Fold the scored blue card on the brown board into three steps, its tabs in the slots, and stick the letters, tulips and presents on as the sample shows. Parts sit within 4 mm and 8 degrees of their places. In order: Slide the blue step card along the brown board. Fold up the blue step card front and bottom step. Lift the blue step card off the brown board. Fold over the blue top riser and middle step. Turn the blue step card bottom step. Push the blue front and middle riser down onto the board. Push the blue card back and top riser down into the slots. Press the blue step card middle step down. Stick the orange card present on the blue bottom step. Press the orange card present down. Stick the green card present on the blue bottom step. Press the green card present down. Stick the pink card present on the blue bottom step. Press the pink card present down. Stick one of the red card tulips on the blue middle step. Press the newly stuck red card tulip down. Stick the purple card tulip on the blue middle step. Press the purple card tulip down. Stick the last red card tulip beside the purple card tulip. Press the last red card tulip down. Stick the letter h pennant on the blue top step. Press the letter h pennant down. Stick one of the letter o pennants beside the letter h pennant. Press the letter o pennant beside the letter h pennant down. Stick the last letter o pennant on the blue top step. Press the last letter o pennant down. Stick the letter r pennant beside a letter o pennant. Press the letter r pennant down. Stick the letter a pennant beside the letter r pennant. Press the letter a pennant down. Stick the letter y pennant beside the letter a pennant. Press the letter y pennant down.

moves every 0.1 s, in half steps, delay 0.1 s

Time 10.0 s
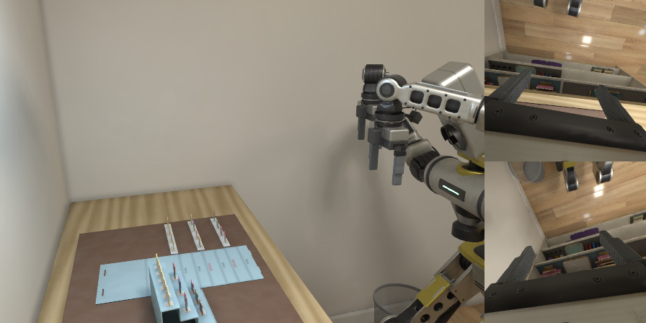C517 R601591589500600500518500402110e628563650 L589591509500600500518500402110e647553470

hold
R500496500 L500496500
R500488500e500488500 L500488500e500488500
R500478500e500476500 L500478500e500476500
R500468500e501466502 L500468500e500464500
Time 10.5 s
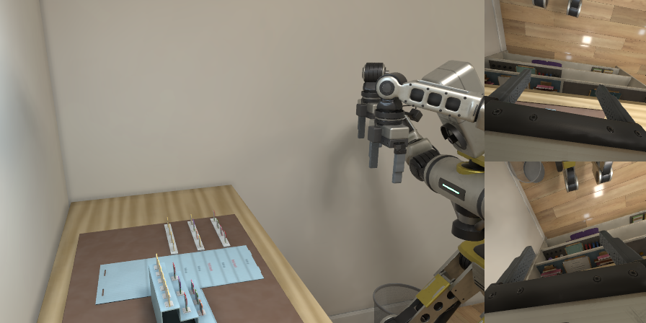C517 R601588589500600500518500402110e628561650 L589588509500600500518500402110e647551470

R500458500e500460500 L500458500e500460500
R500450500e499456498 L500448500e499458503
R500450500e501456497 L500452500e499458503
R500456500e500458500 L500458500e500458500
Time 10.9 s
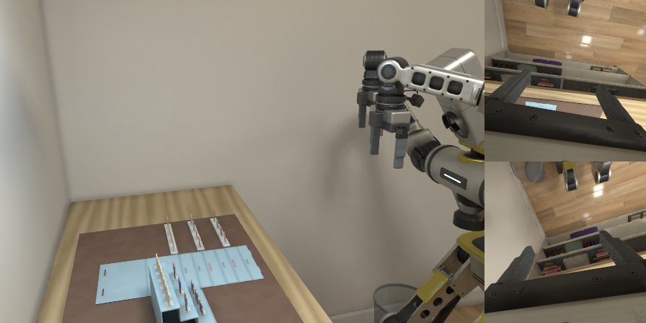C517 R601577589500600500518500402110e628552650 L589578509500600500518500402110e647542471

R500456500e500458500 L500456500e500458500
R500460500e500460500 L500458500e500458500
R500460500e500460500 L500460500e500460500
R500462500e500460500 L500462500e499460498
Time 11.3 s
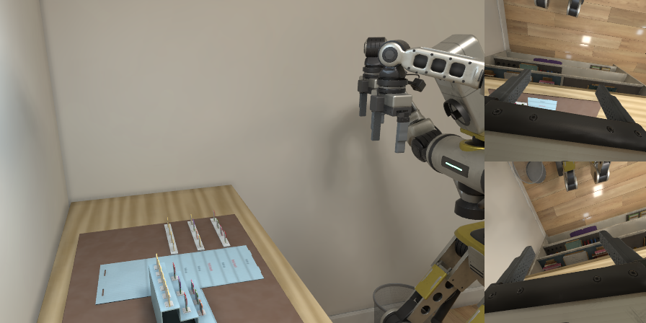C517 R601569589500600500518500402110e628543650 L589570509500600500518500402110e647533471

R500460500e500458500 L500460500e499460498
R500458500e500458500 L500458500e500458500
R500456500e500458500 L500456500e500458500
R500458500e500458500 L500458500e500458500
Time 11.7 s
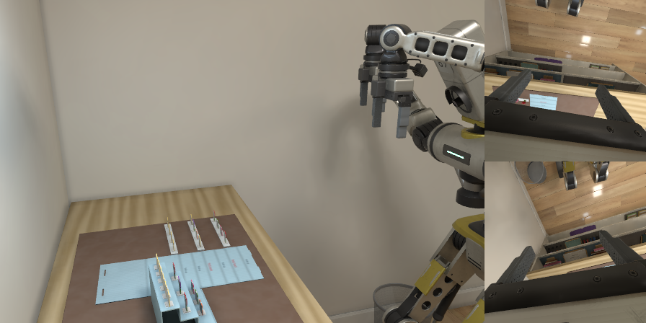C517 R601560589500600500518500402110e628534650 L589560509500600500518500402110e647524471

R500460500e500458500 L500460500e500458500
R500462500e500460500 L500462500e500458500
R500460500e500460500 L500460500e500460500
R500460500e500460500 L500460500e500460500
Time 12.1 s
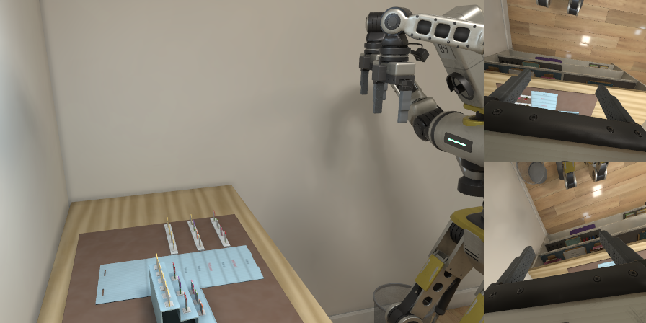C517 R601551589500600500518500402110e628525650 L589552509500600500518500402110e647515471

R500460500e500460500 L500460500e500460500
R500460500e500460500 L500460500e500460500
R500466500e499462503 L500466500e501460497
R500476500e500466504 L500476500e500464496
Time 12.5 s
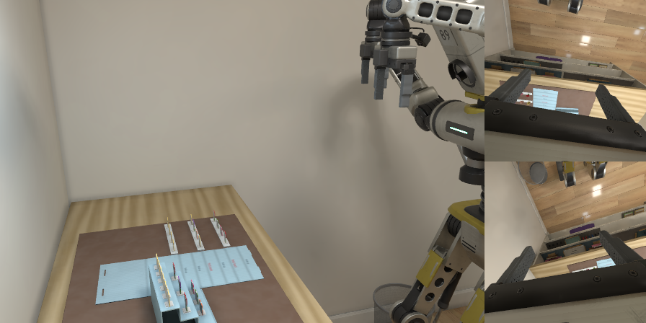C517 R601543589500600500518500402110e628516650 L589543509500600500518500402110e647507471

R500488500e499482503 L500488500e501480497
Re500496500
hold
hold
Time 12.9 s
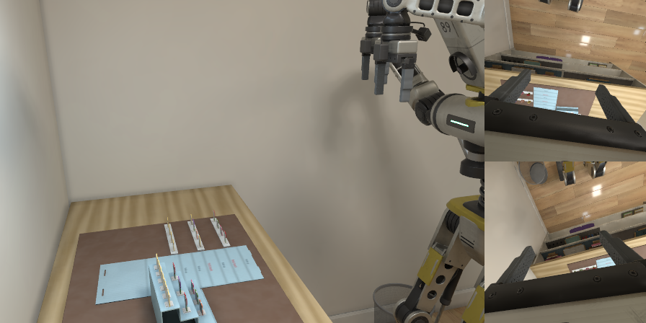C517 R601542589500600500518500402110e628514650 L589542509500600500518500402110e647504470

hold
hold
B503500502
B512500506
B523500511
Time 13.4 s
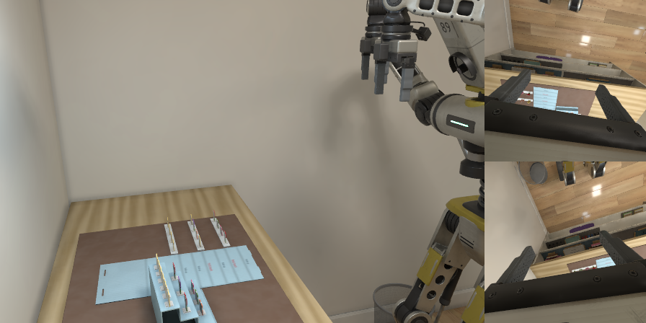C517 R600541588500600500519500402110e626514649 L588542509500600500519500402110e646504470

B535501517
B545501522
L496502497 B554501527
B560501530
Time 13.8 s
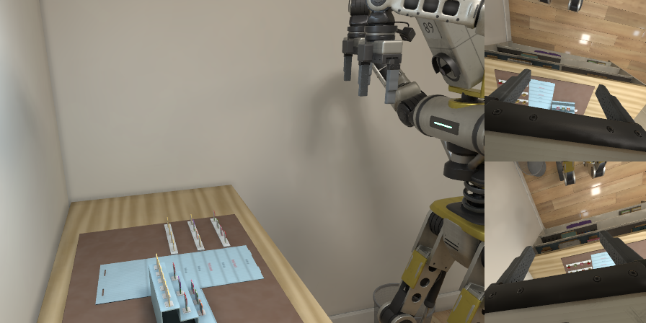C517 R580542579500600500525500403110e602514642 L573542499500600500525500403110e633504464

B564502532
L499500498 B565502533
R499500498 B565502533
B563502531
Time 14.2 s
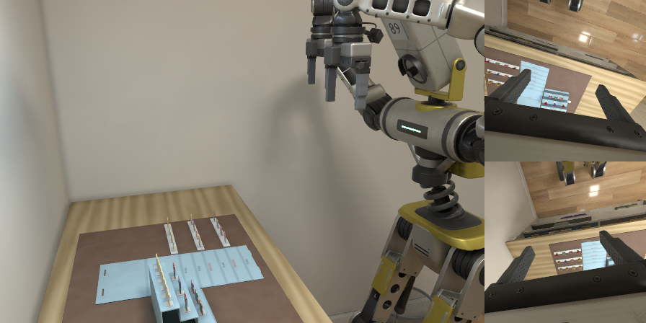C517 R547542561500600500536500407110e566514628 L548542480500600500536500407110e615504453

B559502529
B552501526
B543501522
B533501517
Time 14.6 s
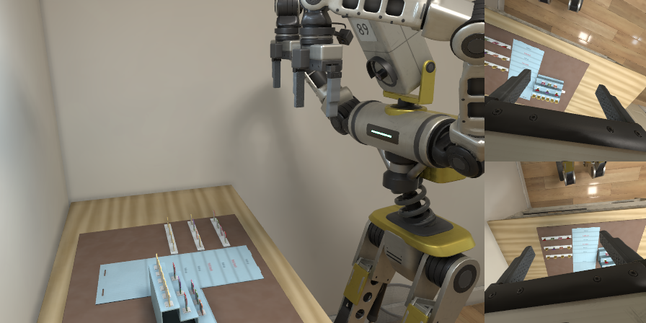C517 R527542547500600500542500409110e538514613 L534542467500600500542500409110e601504443

B522500511
B511500505
hold
hold
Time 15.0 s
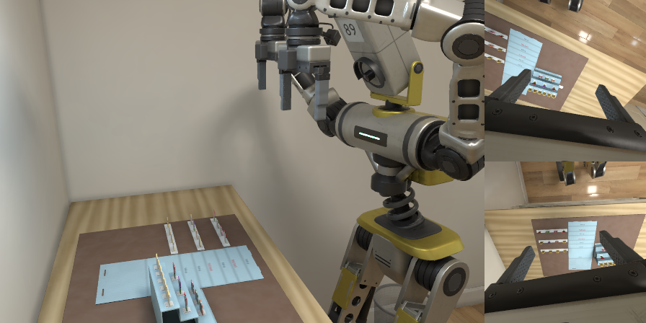C517 R521542543500600500544500410110e531514609 L530542463500600500544500410110e597504440

hold
R500500500
hold
hold
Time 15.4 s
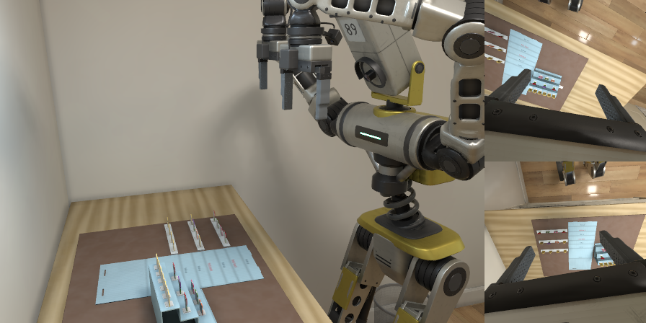C517 R522542543500600500544500410110e531514609 L530542463500600500544500410110e597504441

R489542497501542497488e485516506 L493542508501464497488e488510491
R476586495503582496475e475528512 L483586519500428496475e475518484
R468606495503598494500e470536512 L478606522499414494500e468524483
R470602496504600495488e471534509 L479602523499412494488e467518493
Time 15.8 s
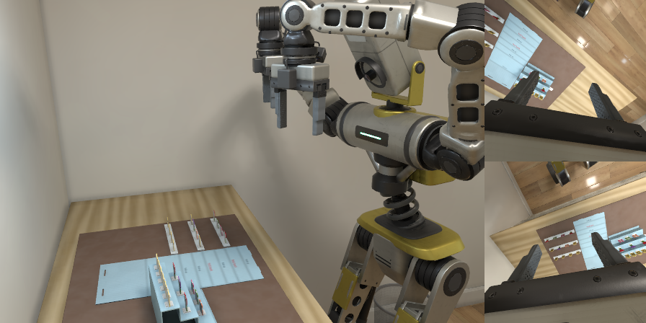C517 R517559542504600501488502401073e527519611 L527559466503600501581498442074e593507438

R475600496505600497500e468534504 L480600522499412494500e462520498
R476602493505600497488e470532500 L480600522497412495488
R474602494507600496500e470534499 L479602521497412495500e456520508
R474600494507600496488e469532494 L480602522494412494488e451526507
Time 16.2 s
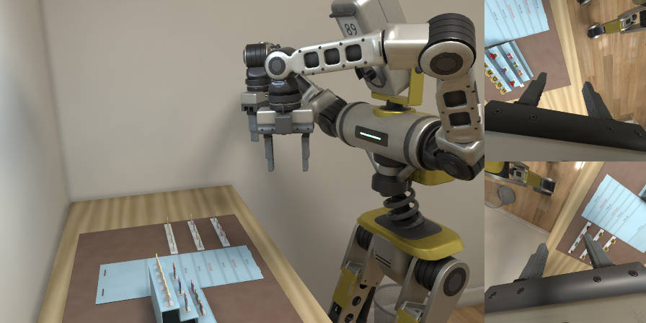C517 R511581541508600502424507435049e520526611 L523581471507600502600492503050e584511439

R474600494508600498500e467534491 L479602521494412494500e447534507
R474602494511600499488e466538489 L478600522494412494488e444544506
R474602494511600499500e464544485 L478600522493412492500e442552502
R472600495512600498487e463552486 L478600522492412493487e442556507
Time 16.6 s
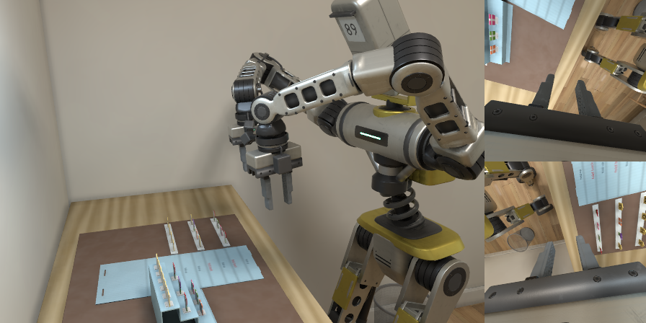C517 R506601540511599503401511495037e513534608 L519601475511599503581489557037e571520441

R474600494512598498500e463556484 L478600522490412494500e444560510
R474600494513598499488e469552481 L478600522489414492488e447566511
R475600496516600500500e470554480 L479600521489414492500e447574511
R475600496516600500488e472552474 L478600522489412492488e451580511
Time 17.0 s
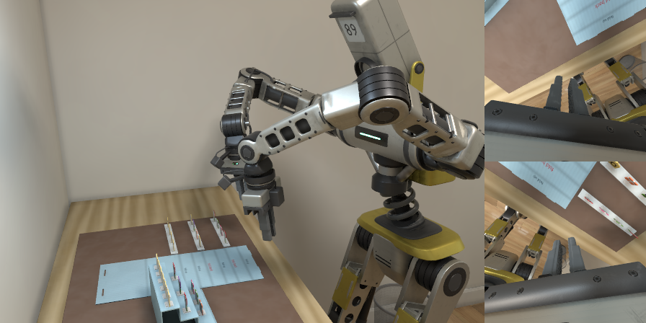C517 R500625538516599505430508571000e505546604 L513625481516599504522493597000e559535443

R476600493516598500500e474556473 L479600523486412492500e456586515
R478592494516592500500e478552473 L479594521486420492500e464584518
R486558496511558499500 L486558512491450496500e480550513
R496520500 L496520505e495518503
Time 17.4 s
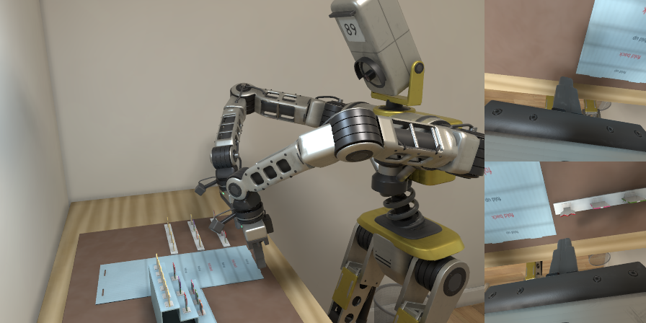C517 R496641537519598505474500597000e501556598 L510641484519598505477500597000e552551446

L500500500e502498499
Le501500497
L500498500500500500500
L500500500
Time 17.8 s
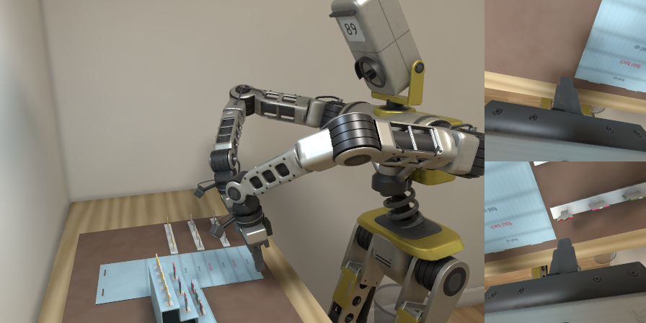C517 R496641537519598505475500597000e501556598 L510641484519598505476500597000e552551446

hold
hold
R500530500 L501530502
R501556497 L501558502
R502552499 L501552502e493544499
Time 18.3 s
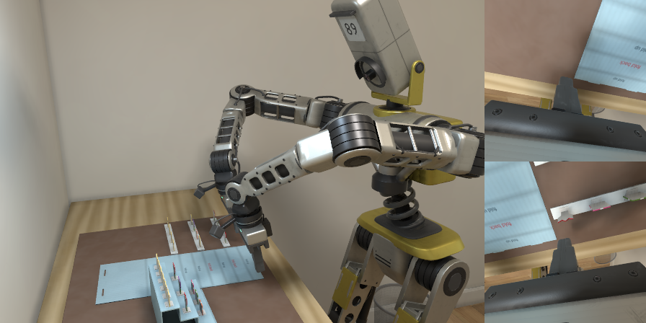C517 R497645538519598505475500597000e500559597 L510645484519598505476500597000e550555447

R500528500e496522497 L498528501e501530493
R500512500 L500510500
hold
hold
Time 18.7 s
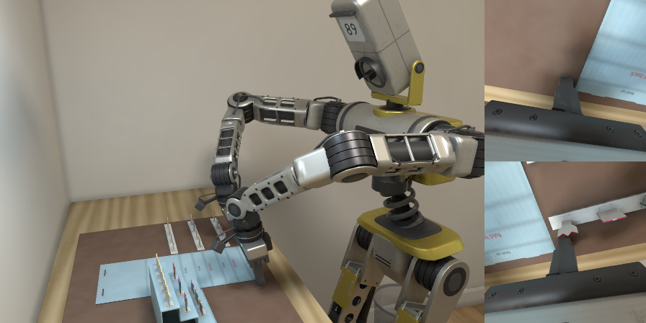C517 R497651537519598505475500597000e499562596 L510651484519598505476500597000e550559446

R500504500 L500504500
R500506500 L500506500
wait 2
R502504492 L498502508
R503500485 L495500516
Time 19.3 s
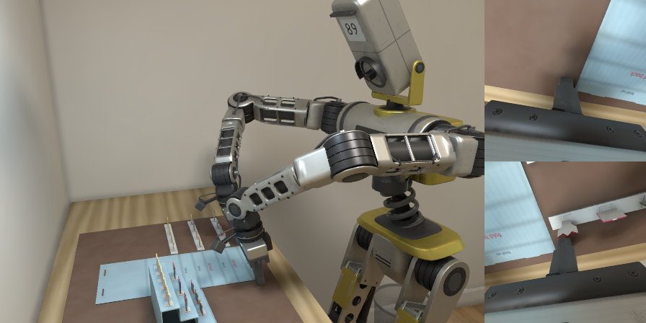C517 R497651537518598505475500597000e499562596 L510651485519598504476500597000e550560447

R504500482500500500500 L495500519
R503500485 L497500515
hold
R509500495 L508500510
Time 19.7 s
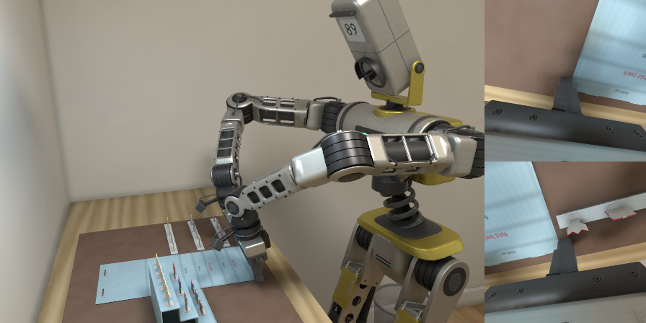C517 R497651535518598506475499597000e499562593 L509651487519598504475501597000e549560449

R546498504 L545496519
R591494516497500499500 L587494529
R615494521e511508537 L608494534
R615496521e510516531 L612496534
